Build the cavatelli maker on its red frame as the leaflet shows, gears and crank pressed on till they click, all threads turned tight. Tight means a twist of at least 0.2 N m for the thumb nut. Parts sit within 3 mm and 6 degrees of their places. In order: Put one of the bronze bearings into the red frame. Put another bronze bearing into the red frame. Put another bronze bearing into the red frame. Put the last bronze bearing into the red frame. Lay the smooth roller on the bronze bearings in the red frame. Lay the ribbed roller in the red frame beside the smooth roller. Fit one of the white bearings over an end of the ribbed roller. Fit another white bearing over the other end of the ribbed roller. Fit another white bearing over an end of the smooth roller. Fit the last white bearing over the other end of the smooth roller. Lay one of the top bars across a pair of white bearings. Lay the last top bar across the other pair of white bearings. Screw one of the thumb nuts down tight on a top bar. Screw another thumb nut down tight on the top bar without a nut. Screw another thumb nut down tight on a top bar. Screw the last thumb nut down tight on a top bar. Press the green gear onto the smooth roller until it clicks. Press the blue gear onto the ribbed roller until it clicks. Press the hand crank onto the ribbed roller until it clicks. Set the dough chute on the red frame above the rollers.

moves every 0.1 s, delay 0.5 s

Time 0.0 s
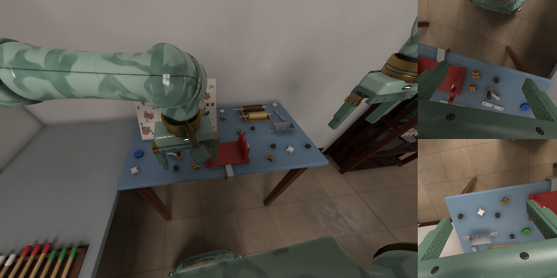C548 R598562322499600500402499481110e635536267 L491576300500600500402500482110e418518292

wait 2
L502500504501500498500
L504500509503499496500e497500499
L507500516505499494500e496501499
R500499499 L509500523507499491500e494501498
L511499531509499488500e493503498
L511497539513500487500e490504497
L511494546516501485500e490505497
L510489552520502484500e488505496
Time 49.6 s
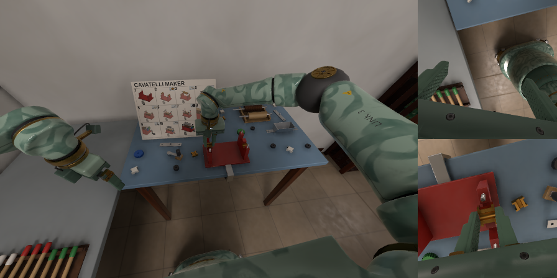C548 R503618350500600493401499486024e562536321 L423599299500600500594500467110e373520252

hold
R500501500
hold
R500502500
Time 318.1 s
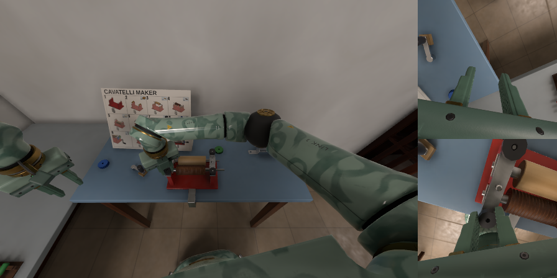C548 R463618317501600503591498542024e536558313 L401599294500600500433500425036e366529232

R504501495499558501500e501501500
R503501495500558501500e502502500
R503501496500558501500e502507499
R503501496500557501500
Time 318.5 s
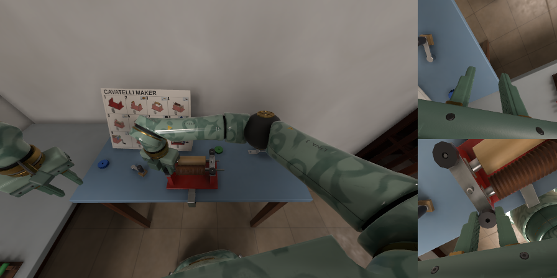C548 R463618317502600502592499461024e536559313 L401599294500600500433500426036e366529232

R503501497500552501500
R503501497500547500500e500518493
R503501498500537500500e499524489
R503502498500521500500
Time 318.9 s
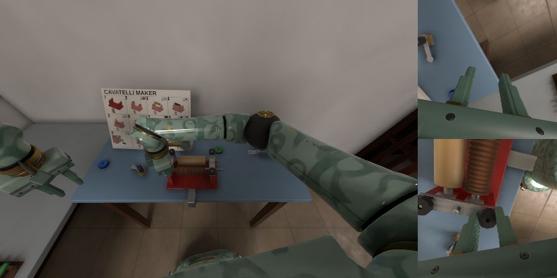C548 R464618317502600502532501405024e536558313 L401599294500600500433500426036e366529233

hold
hold
hold
R501499500500500500500
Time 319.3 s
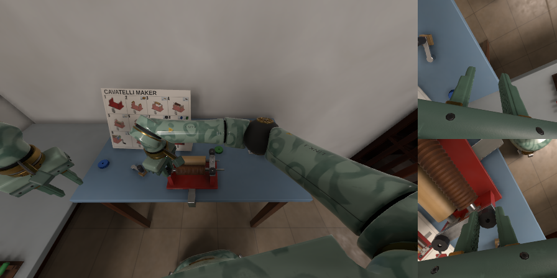C548 R464618316502600501459502409024e536564311 L401599294500600500433500426036e366529233

hold
hold
hold
R500499500
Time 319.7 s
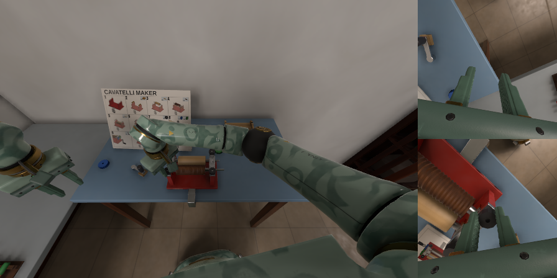C548 R464618316502600501443502418024e535568309 L401599294500600500433500425036e366529233

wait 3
R502500499500477499510
R503501499500454499500
R502501499499444499500e503480509
R501500499499443499500
R500499499499444500500
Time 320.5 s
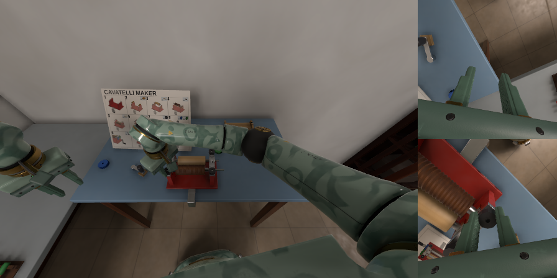C548 R463618316502600501443502418024e535568309 L401599294500600500433500426036e365529233

R500499499499444500500
R500499499499444499500
R500499499499443499500
R500499498499443499500
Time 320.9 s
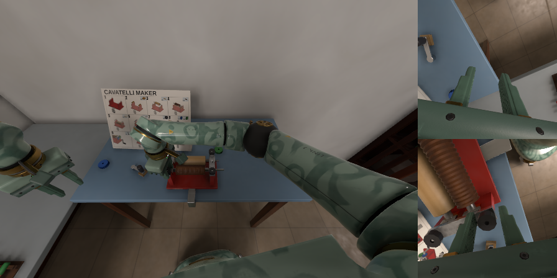C548 R464618316503600501494501400034e536563312 L401599294500600500433500425036e365529233

R500499498499443500500
R500499499499444500500
R501499500499443500500
R500499500500442499500
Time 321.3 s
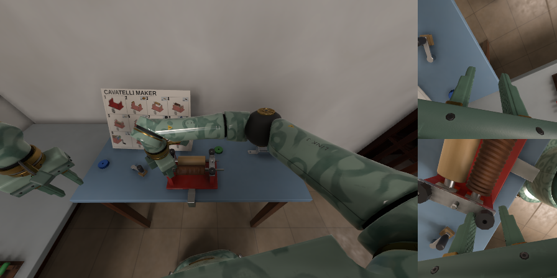C548 R464618316502600501570499428034e535556314 L401599294500600500433500425036e365529233

R500499499500443500500
R500499499499443500500
R501500500499444499500e499494500
R500500500499443499500
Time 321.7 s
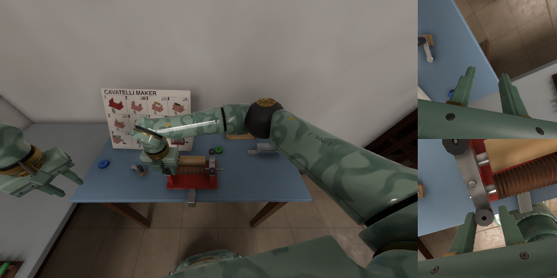C548 R464618316502600501600498503034e535550315 L401599294500600500433500426036e365529233

R500499500499442500500
R500499500500443500500
R500499499500443500500
R500499499499443499500e497495499
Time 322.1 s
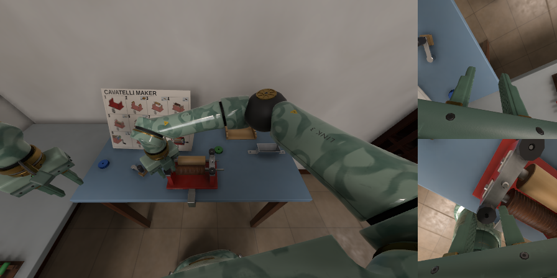C548 R464618316502600501564498577034e534545316 L401599294500600500433500426036e365529233

R500499498499443499500
R500500498499443500500
R500500498499442500500
R501499498500443499500
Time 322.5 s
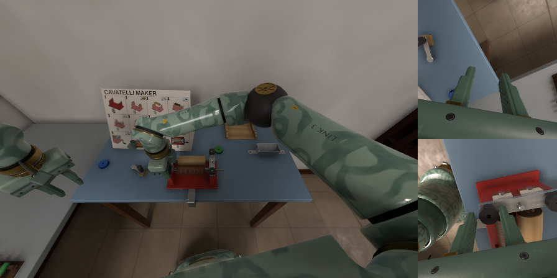C548 R464618316502600501486499599034e533542315 L401599294500600500433500426036e365529233

R500499499500443499500
R500499500499443499500
R500499500499443499500
R501500500499443500500
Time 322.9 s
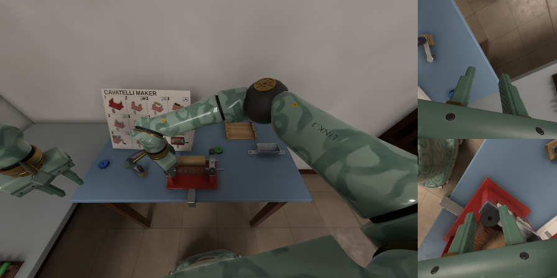C548 R464619316502600501417501556034e532539315 L401599294500600500433500426036e365529233

R500500500500446500500
R500499500500466500500
R500499499500487500500
hold
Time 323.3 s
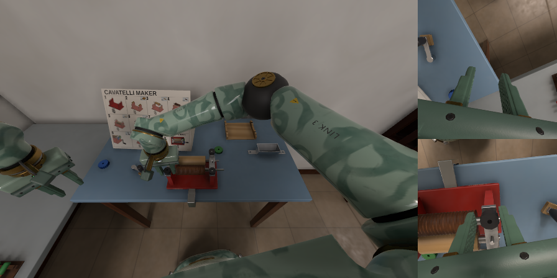C548 R464619316503600501403503476034e530536315 L401599294500600500433500426036e365529233

hold
R501500500500500500466
hold
hold
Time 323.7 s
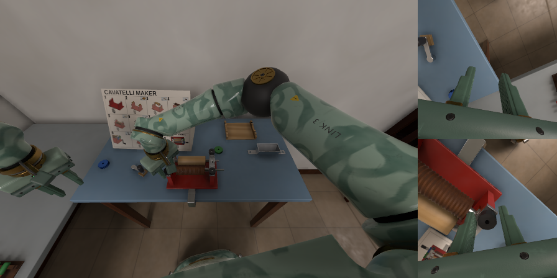C548 R464619316502600501442502419034e530534314 L401599294500600500433500426036e365529233

hold
R500500499500504500500
R500500499500523500500
R500500499500544500500
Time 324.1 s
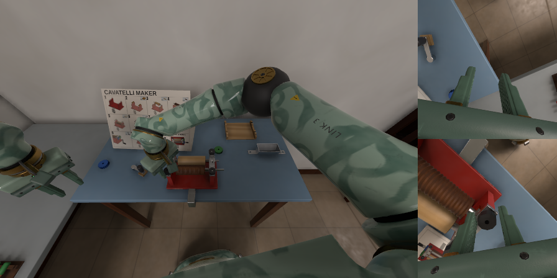C548 R464619317502600501443502418026e530534314 L401599294500600500433500426036e365529233

R500500499500556500500
R501500500500557501500e503508502
R502500500501557501500
R502500500501557500500
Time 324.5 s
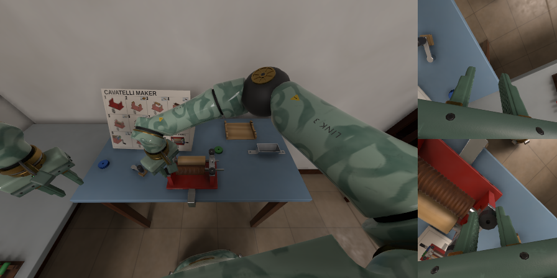C548 R464618316502600501439502421026e530534314 L401599294500600500433500425036e365529233

R503500500501557500500
R504500500501558500500e505510502
R505500500500558500500
R506500500500557501500
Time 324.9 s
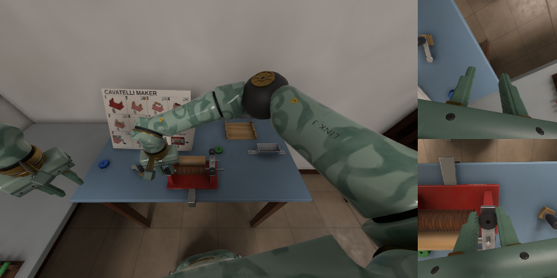C548 R464618316502600501401502488026e531536315 L401600294500600500433500426036e366529233

R507500499501557500500
R507500498501557499500
R508500498500558499500
R508500497500558499500
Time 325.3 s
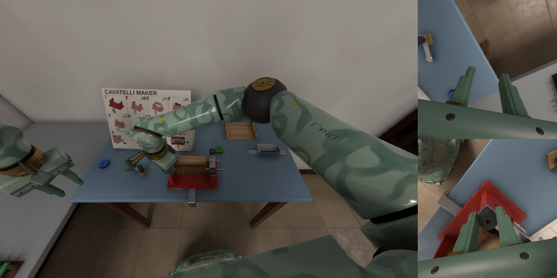C548 R463618316502600501425501566026e532539315 L401599294500600500433500425036e366529233

R508500496500558499500
R508500495499557498500
R508500494499557499500e504512500
R508500494499557499500e504515499
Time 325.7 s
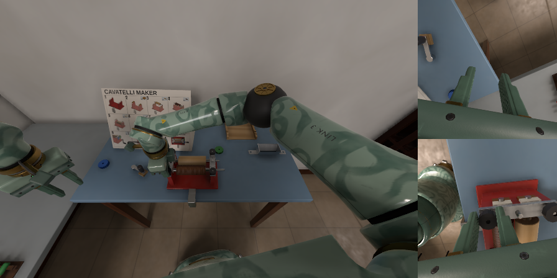C548 R463618317501600501498499600026e533542315 L401599294500600500433500425036e366529232

R507500493498558499500
R506500493498557499500
R506500493498557500500
R505500493498556500500
